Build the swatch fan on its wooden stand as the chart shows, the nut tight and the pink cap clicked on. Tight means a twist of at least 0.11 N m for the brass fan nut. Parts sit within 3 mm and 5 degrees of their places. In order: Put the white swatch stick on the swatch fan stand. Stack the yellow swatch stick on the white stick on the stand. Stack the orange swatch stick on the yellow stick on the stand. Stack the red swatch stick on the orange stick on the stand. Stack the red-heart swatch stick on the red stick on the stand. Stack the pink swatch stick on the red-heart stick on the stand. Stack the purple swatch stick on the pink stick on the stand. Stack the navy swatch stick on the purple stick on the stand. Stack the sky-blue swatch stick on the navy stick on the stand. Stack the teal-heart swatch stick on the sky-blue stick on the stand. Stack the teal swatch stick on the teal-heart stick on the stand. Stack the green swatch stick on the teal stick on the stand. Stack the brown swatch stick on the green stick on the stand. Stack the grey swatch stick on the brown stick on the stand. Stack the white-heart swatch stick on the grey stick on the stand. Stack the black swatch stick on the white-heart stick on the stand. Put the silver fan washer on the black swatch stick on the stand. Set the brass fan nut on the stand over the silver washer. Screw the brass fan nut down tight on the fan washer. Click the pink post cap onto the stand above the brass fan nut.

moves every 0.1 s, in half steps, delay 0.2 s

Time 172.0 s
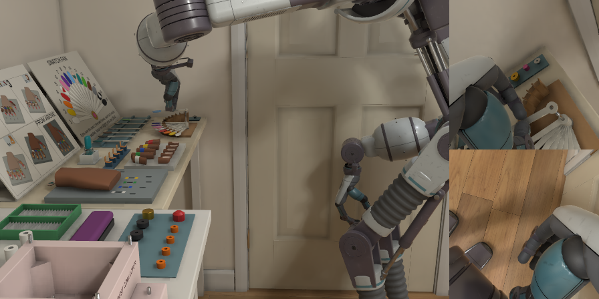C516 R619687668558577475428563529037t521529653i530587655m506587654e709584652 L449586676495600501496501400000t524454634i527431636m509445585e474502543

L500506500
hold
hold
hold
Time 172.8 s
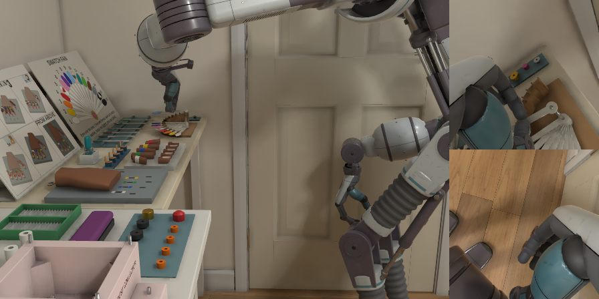C516 R619687668558577475428563529037t521529653i530587655m506587654e709584652 L449587676492600501495501400000t524454634i527431636m509445585e474502543

L502494501501502513500
L502502501
hold
L499504502
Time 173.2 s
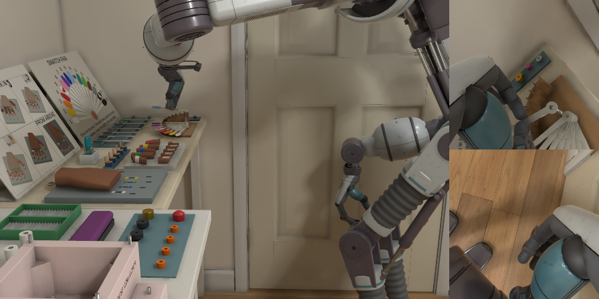C516 R619687667558577475428563529037t521529653i530587655m506587654e709584652 L449585676478597504493502400000t524454634i527431636m509445585e475502540

L500502500
L501504498
L500504500
L499504502
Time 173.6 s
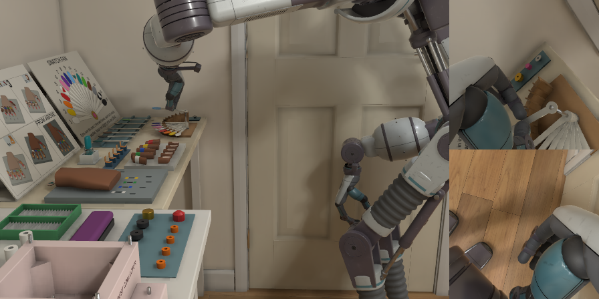C516 R619687668558577475428563529037t521529653i530587655m506587654e709584652 L449586676478597504493502400000t524455634i527431636m509445585e475502540

L500504500
L500504500
L500504500
hold
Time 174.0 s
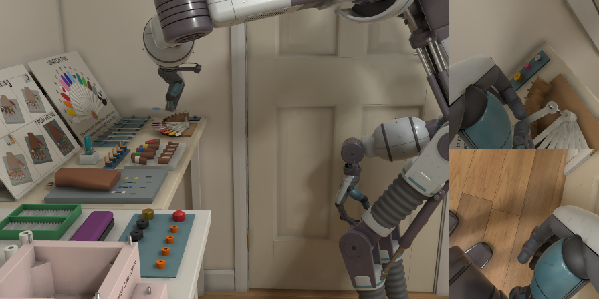C516 R619687668558577475428563529037t521529653i530587655m506587654e709584652 L449587676478597504493502400000t524455634i527431636m509445585e475502540

hold
hold
L501504498503498499500
L502510497507498497500e503502492
L499528497505498496500e502508497
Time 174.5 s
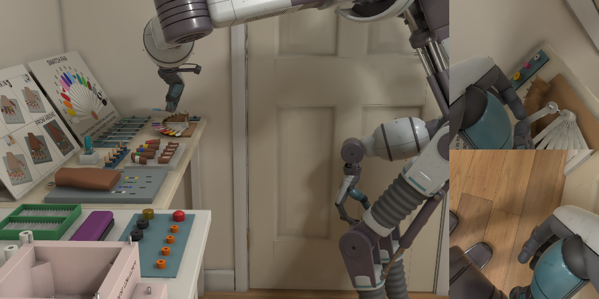C516 R619687668558577475428563529037t521529653i530587655m506587654e709584652 L449587676478597504493502400000t524455634i527431636m509445585e475503541

L498538499e502514504
L500530500e501514506
Le500504500
hold
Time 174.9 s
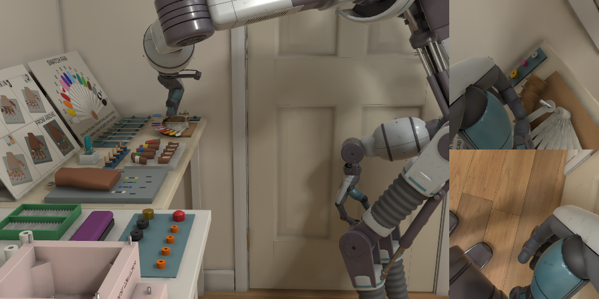C516 R619687667558577475428563529037t521529653i530587655m506587654e709584652 L449592676480598506494505400000t525454634i527431635m509445585e476504540

L500500500t500498499
L500502500502500501500
L500508500
L498512499503500499500
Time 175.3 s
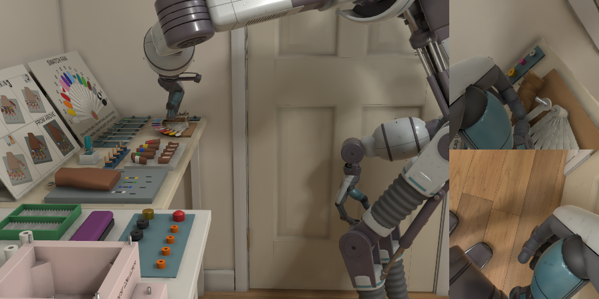C516 R619687667558577475428563529037t521529653i530587655m506587654e709584652 L449593676480598506494505400000t525454633i527431635m509445585e476505540

L498512499503500499500
L500510500
hold
L500508500
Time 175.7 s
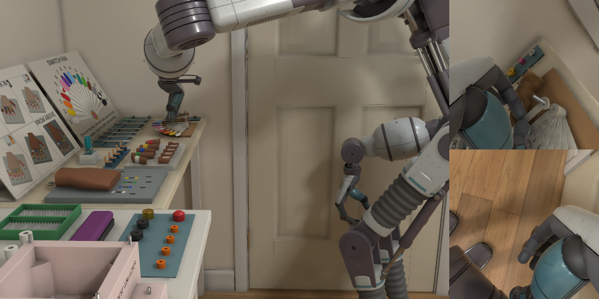C516 R619687667558577475428563529037t521529653i530587655m506587654e709584652 L449595676480598508494507400000t524454633i527431635m509445585e476506540

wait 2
L500506500
L500504500
L498504499500496500500
L499506497500492500500
L499506494500492500500
L499506494500492500500
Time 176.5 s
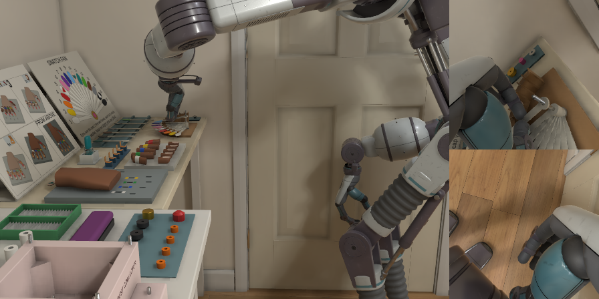C516 R619687667558577475428563529037t521529653i530587655m506587654e709584652 L449595676480598508495507400000t524454633i527431635m509445585e476506540

L498504499502498501500
L499506502502504501500
L499506502500504500500
hold
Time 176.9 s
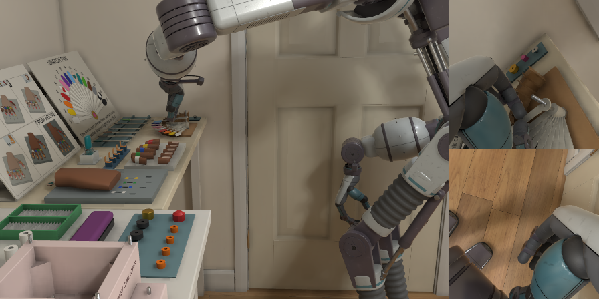C516 R619687668558577475428563529037t521529653i530587655m506587654e709584652 L449595675479598507500508400000t524453633i527430635m509445585e476507539

hold
hold
hold
hold
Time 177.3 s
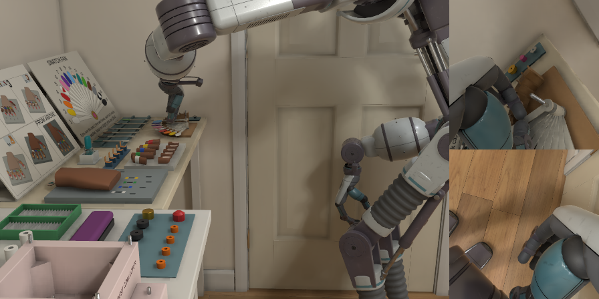C516 R619687668558577475428563529037t521529653i530587655m506587654e709584652 L449596676479598508498507400000t524454633i527431635m509445585e476507539

L501500496500494500500
L500500493500486500500
L498500492500484500500t501499500
L498500492500490500500
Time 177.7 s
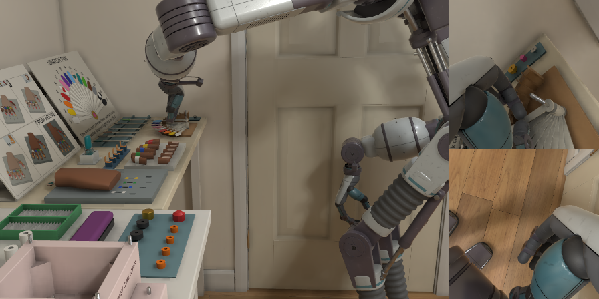C516 R619687668558577475428563529037t521529653i530587655m506587654e709584652 L449596675479598507500508400000t524453633i527431635m509445585e477507539

L499500494499498502500t500499500
L497502498499504502500
L497502498500504500500
hold
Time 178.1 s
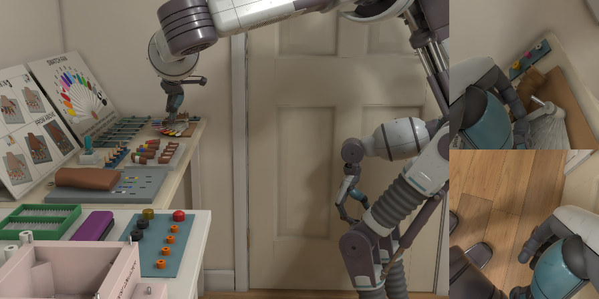C516 R619687668558577475428563529037t521529653i530587655m506587654e709584652 L449595675479598506506507400000t525452633i527429636m509445585e477509538

hold
L500500500
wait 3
Lt500499499
hold
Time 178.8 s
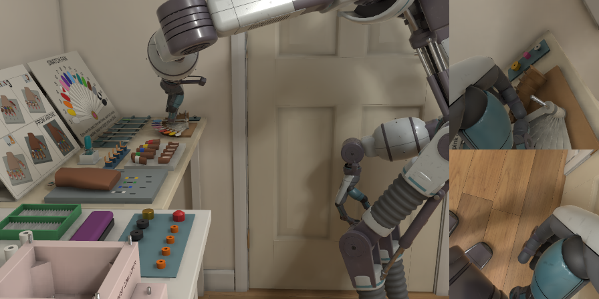C516 R619687668558577475428563529037t521529653i530587655m506587654e709584652 L449595675479598506505507400000t524452633i527430636m509445585e477509538

Li500501500
Lt500500501i500499500
Lt500501500
Li500499500
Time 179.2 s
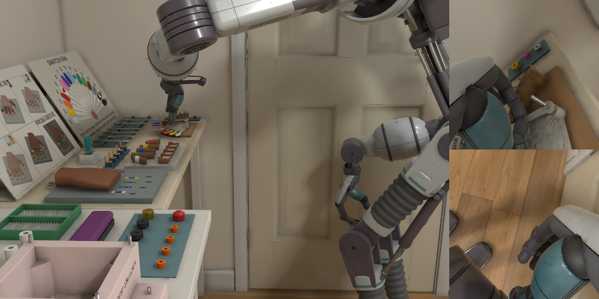C516 R619687668558577475428563529037t521529653i530587655m506587654e709584652 L449595675479598506505507400000t524452633i527430636m509445585e477509538

Lt500502500i500499500
Lt500503500i500498500
hold
hold
L500500500m500500502
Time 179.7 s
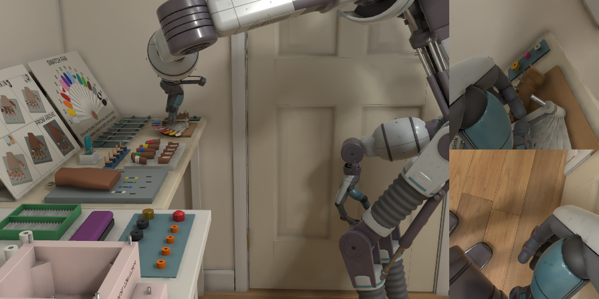C516 R619687668558577475428563529037t521529653i530587655m506587654e709584652 L449595675479598506505507400000t524454633i527427636m509445585e477508538

Lm500501505
L500490500m500501505
L500476500m500500504
L500466500m500500503
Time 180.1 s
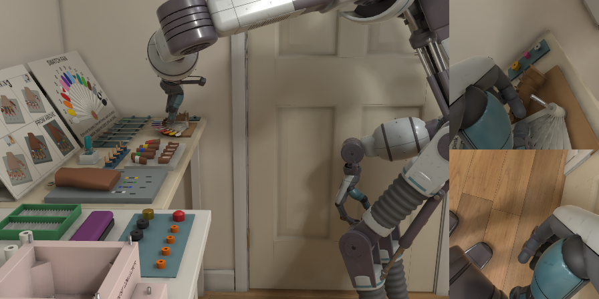C516 R619687668558577475428563529037t521529653i530587655m506587654e709584652 L449595675479598506505507400000t524456633i527426636m509446588e477508538

L500468500t500501500
L500480500m500500501
hold
L500500500
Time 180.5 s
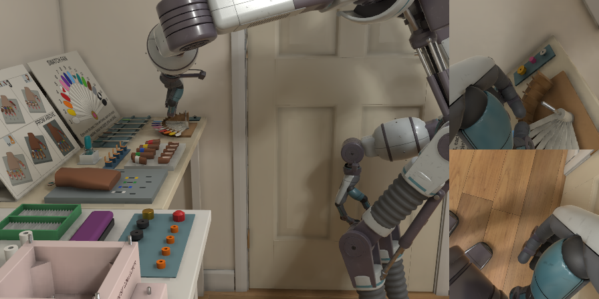C516 R619687668558577475428563529037t521529653i530587655m506587654e709584652 L449589675479597506505507400000t524456633i527426636m509446592e477506537

hold
hold
L500488500
L500472500
L495460490500494500500
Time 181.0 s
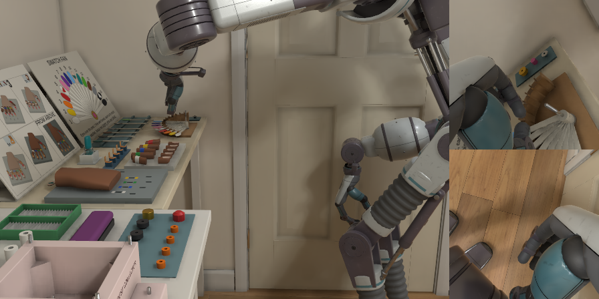C516 R619687668558577475428563529037t521529653i530587655m506587654e709584652 L449588675479598506505507400000t524457633i527426636m509446593e477506537

L489458476501486498500
L481468464501476498500
L477484451499468497500e513492465
L473496446501464498500e515494462
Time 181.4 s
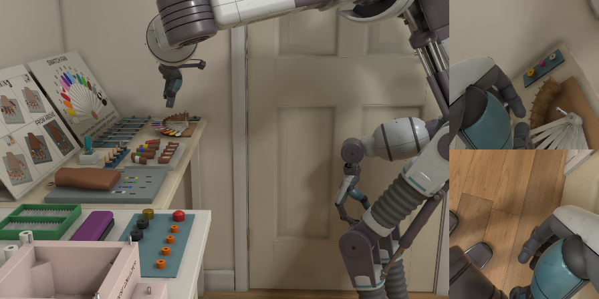C516 R619687668558577475428563529037t521529653i530587655m506587654e709584652 L448581673479598506510508401000t524457633i527426636m509446593e478503534

L471498445501464498500
L472500441501464498500
L472500441501462498500
L472502441501462498500
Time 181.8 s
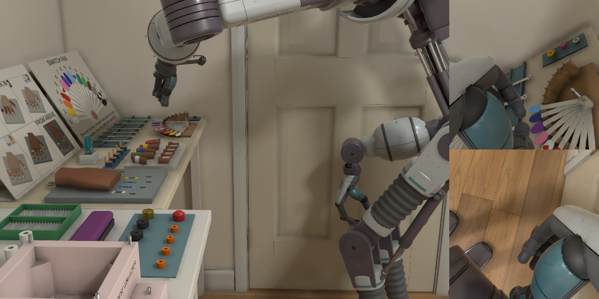C516 R619687667558577475428563529037t521529653i530587655m506587654e709585652 L443579661480598501535508407000t524457633i527426636m509446593e481502525

L472502444501462498500
L471500443503462499500
L471500443503462499500
L471500443501464498500e511492479
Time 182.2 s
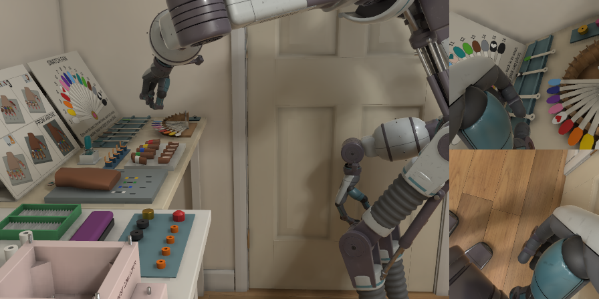C516 R619687668558577475428563529037t521529653i530587655m506587654e709584652 L437579648482598497560508420000t524457633i527426636m509446593e485503518

L472502444501464498500e510490480
L471500443502462501500e511492479
L472500441503462499500
L472502441501462498500
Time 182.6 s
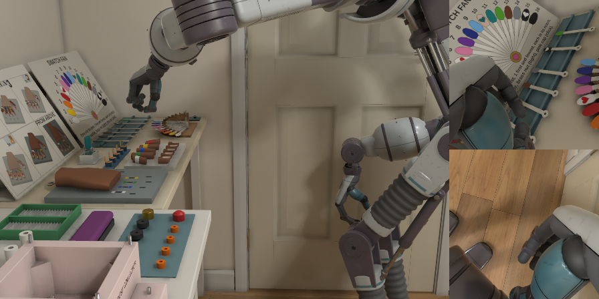C516 R619687668558577475428563529037t521529653i530587655m506587654e709584652 L430579636485599495580509440000t524457633i527426636m509446593e488502512

L472500441500462500500
L472500444502464501500
L471500443502464501500
L471502443502462501500
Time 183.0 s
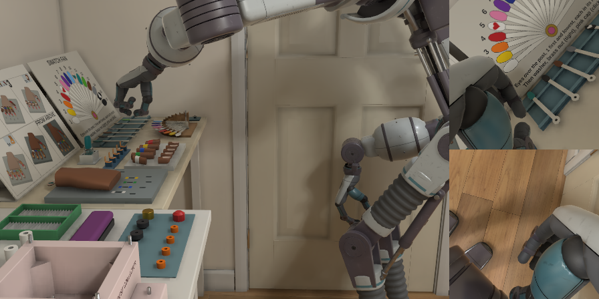C516 R619687667558577475428563529037t521529653i530587655m506587654e709584652 L424579622487599493593510466000t524457633i527426636m509446593e491501509

L471500443502462501500
L471500443502462501500
L472500441502462501500e500494500
L471500443502462501500e499490497
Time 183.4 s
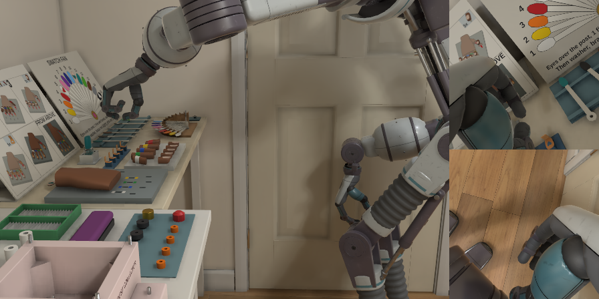C516 R619687668558577475428563529037t521529653i530587655m506587654e709584652 L418579610489599492599510493000t524457633i527426636m509446593e492501506

L472500444502464501500
L472502444500464500500
L472500441502462501500
L471500443502462501500
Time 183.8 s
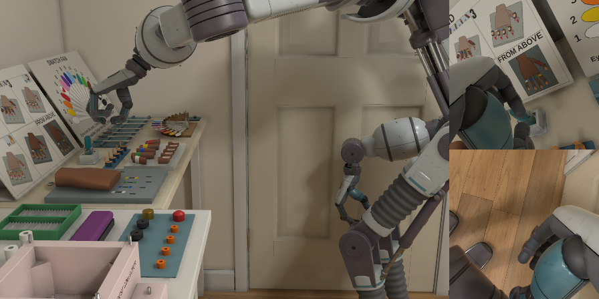C516 R619687667558577475428563529037t521529653i530587655m506587654e709585652 L412579597491599492597511522000t524457633i527426636m509446593e493499505

L471500443501462503500
L471500443501462503500
L472500441501462503500
L472502441499464502500
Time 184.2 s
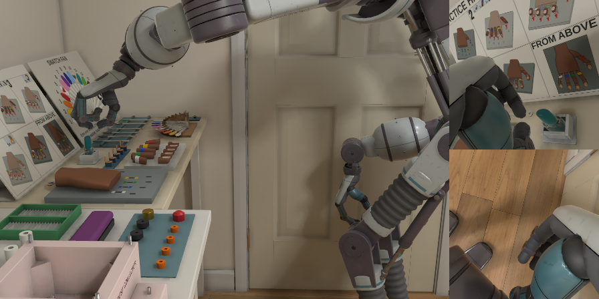C516 R619687668558577475428563529037t521529653i530587655m506587654e709585652 L406579584492599491587511548000t524457633i527426636m509446593e493500505

L471502443499464502500e492500512
L471502443501462503500
L471502443501462503500
L472524441501466503500
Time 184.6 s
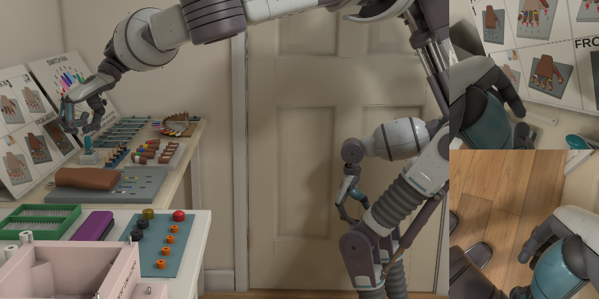C516 R619687668558577475428563529037t521529653i530587655m506587654e709584652 L399579569494599490567511573000t524457633i527426636m509446593e492501507

L472544444501472503500
L478560457499482502500
L485562471497492501500
L492554483e495514511
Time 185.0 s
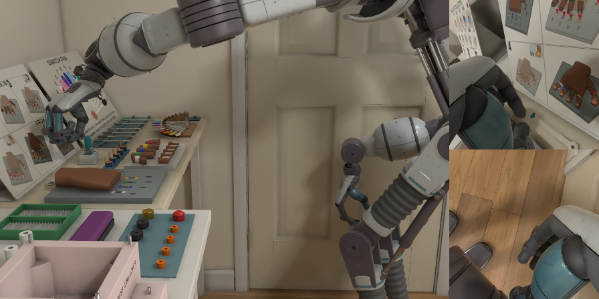C516 R619687667558577475428563529037t521529653i530587655m506587654e709584652 L394584558494599490549511586000t524457633i527426636m509446593e491503509

L495540490
L497522493
L499508497
hold
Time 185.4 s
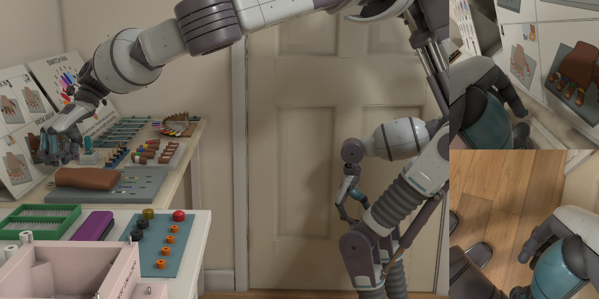C516 R619687667558577475428563529037t521529653i530587655m506587654e709584652 L391596553495599489546512588000t524457633i527426636m509446593e490507512

hold
L493504503
L485510505
L480516506502498501500
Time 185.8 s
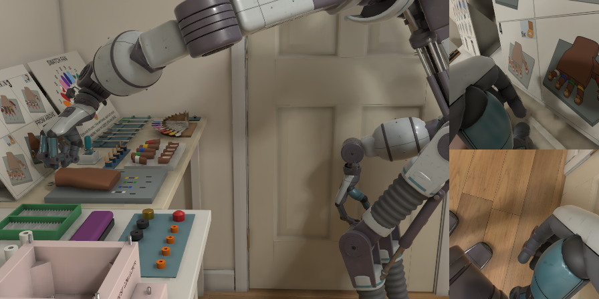C516 R619687668558577475428563529037t521529653i530587655m506587654e709584652 L391597553495599489546512588000t524457633i527426636m509446593e490507512

L480520506
L485522505
L493522503
L497518501
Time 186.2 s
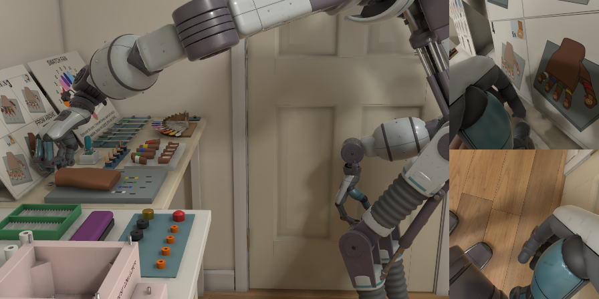C516 R619687668558577475428563529037t521529653i530587655m506587654e709584652 L387600554494599490545512588000t524457633i527426636m509446593e488510516

L500512500
hold
Lt500500501
hold
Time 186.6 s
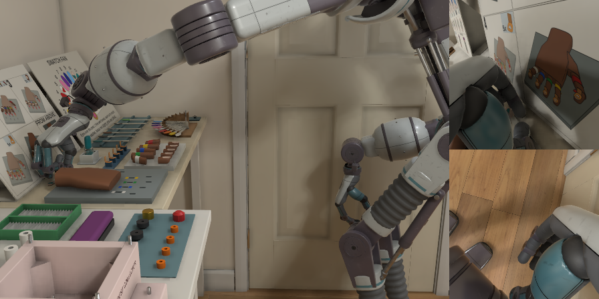C516 R619687668558577475428563529037t521529653i530587655m506587654e709584652 L386603555494599490545512588000t524456632i527426636m509446593e487511518

Lt500501502
hold
L500504500
L505504508
L511506519t500502502
L517504528
L519504529t500504502
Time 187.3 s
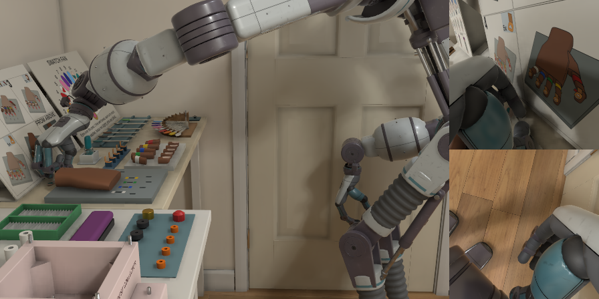C516 R619687667558577475428563529037t521529653i530587655m506587654e709584652 L387603555494599490545512588000t524455633i527426636m509446593e487512518

L517504528e495500508
L516506530e493498510
L512506522t499504502
hold
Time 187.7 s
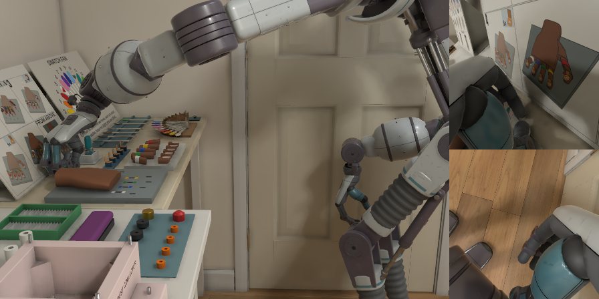C516 R619687667558577475428563529037t521529653i530587655m506587654e709584652 L390603561494599490545512588000t524455633i527426636m509446593e487512519

L503506502t499505502
hold
hold
Lt500504503
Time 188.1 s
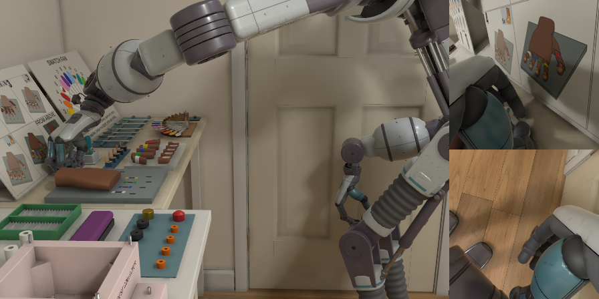C516 R619687668558577475428563529037t521529653i530587655m506587654e709585652 L392603564494599490545512588000t524456633i527426636m509446593e486512519

hold
hold
L502496501498504499500t500505502i500499499
L502486501500508500500
L500484500500514500500
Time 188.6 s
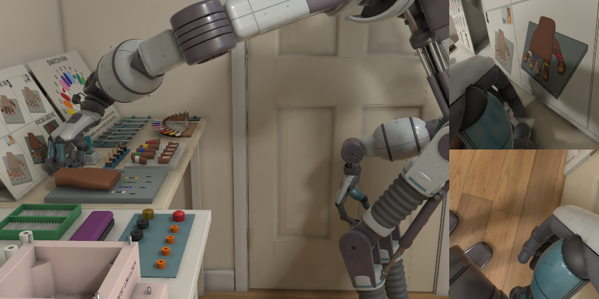C516 R619687668558577475428563529037t521529653i530587655m506587654e709585652 L392603564494599490545512588001t524458634i527426636m509446593e487512519

L500488500501520498500t500498499
L503494502503526499500t500497498
L502498501503532499500
L500500500504534498500t500498499
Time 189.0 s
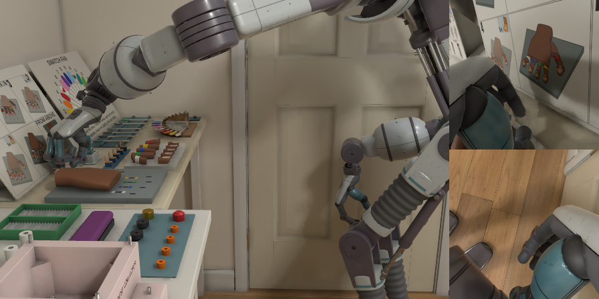C516 R619687668558577475428563529037t521529653i530587655m506587654e709585652 L392600564494599491556511582005t524461635i527425635m509446593e488510516

L502500501504536498500
L502498501503536499500
L502498501504536498500
L501498503504536498500
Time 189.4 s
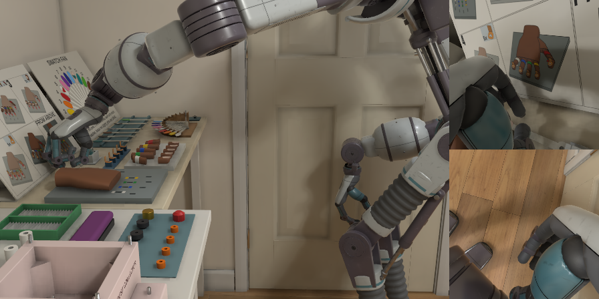C516 R619687668558577475428563529037t521529653i530587655m506587654e709585652 L392600564493600494576509565002t524458633i527425635m509446593e492506509

L501498503504536498500
L502500501502538497500
L500500500502536497500
L499500502504534498500
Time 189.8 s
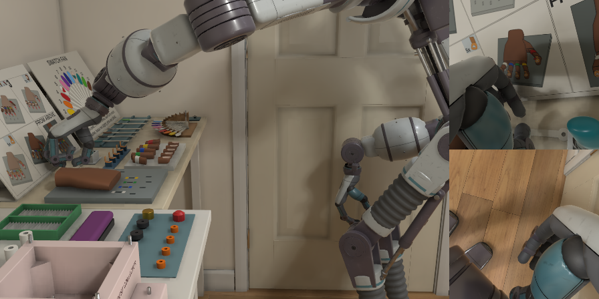C516 R619687668558577475428563529037t521529653i530587655m506587654e709585652 L392600565494600497590507542002t524458633i527425635m509446593e496503503

L499498502504532498500
L502498501501528498500
L502500501501524498500e507484490
L500500500501518498500
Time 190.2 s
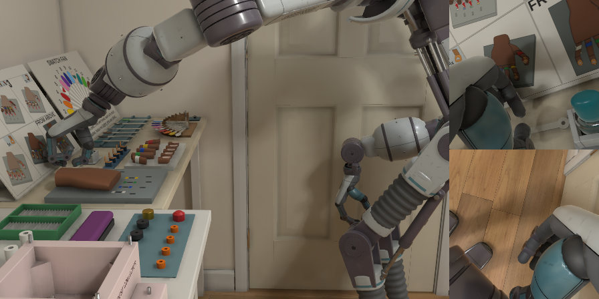C516 R619687668558577475428563529037t521529653i530587655m506587654e709585652 L392600566496600499598504519002t524458633i527425635m509446593e499500498

L497498501503514499500
hold
hold
L500500500500500500500
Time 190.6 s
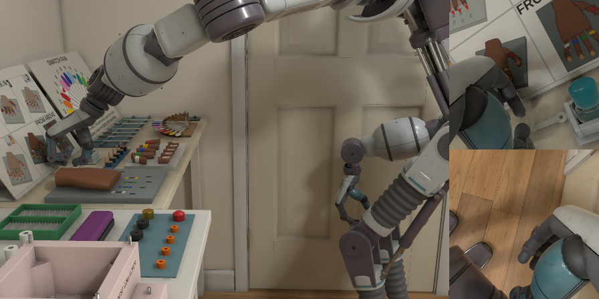C516 R619687668558577475428563529037t521529653i530587655m506587654e709584652 L392600566496600500600504506002t524458633i527425635m509446593e500498497

hold
L502500501
L505506503
L507510504499498497500
L506514506
L504514505
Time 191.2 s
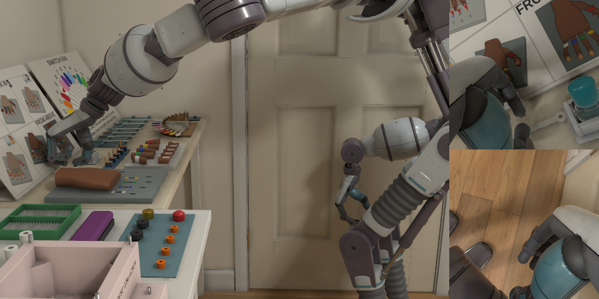C516 R619687668558577475428563529037t521529653i530587655m506587654e709584652 L393600566496600500600504506002t524458633i527425635m509446593e500498497

L503514502
L500510500
L500506500
L500504500
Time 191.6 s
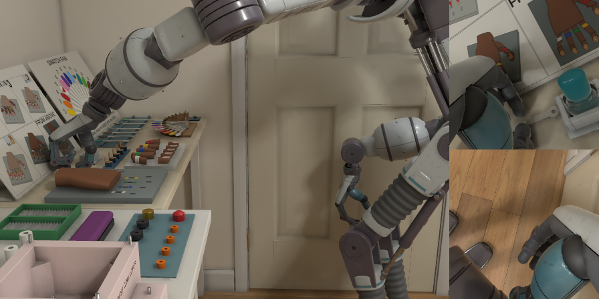C516 R619687668558577475428563529037t521529653i530587655m506587654e709584652 L394604567498600500600502506002t524458633i527425635m509446593e499499498

hold
Li499500501
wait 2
Lt500497500i500502500
Lt500495500i500504500
Li500504500
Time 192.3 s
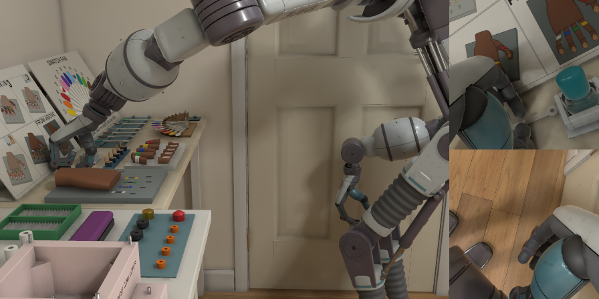C516 R619687668558577475428563529037t521529653i530587655m506587654e709584652 L394604567498600500600502506002t524458633i527426635m509446593e499500498

Lt500496500i500504501
Lt500501500i500501501
Lt500500499i500501499m500500499
Lm500500497
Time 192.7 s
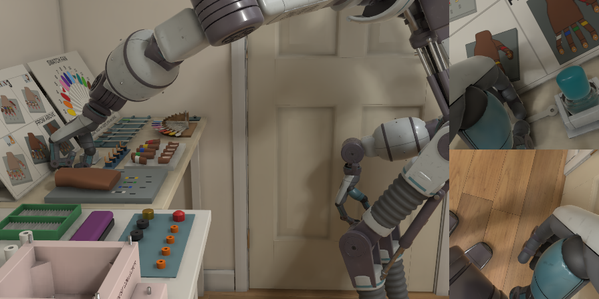C516 R619687668558577475428563529037t521529653i530587655m506587654e709584652 L394604567498600500600502506000t524454634i527430635m509446593e499500498

Lt500498499i500502499m500500496
Lm500500496
Lm500500497
Lt501498499m500500497
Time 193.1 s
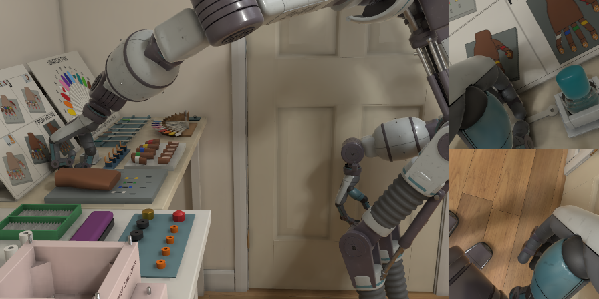C516 R619687668558577475428563529037t521529653i530587655m506587654e709584652 L394604567498600500600502506000t524454633i527430635m509446589e499500498

L500494500
L500484500
L498466499
L500450500
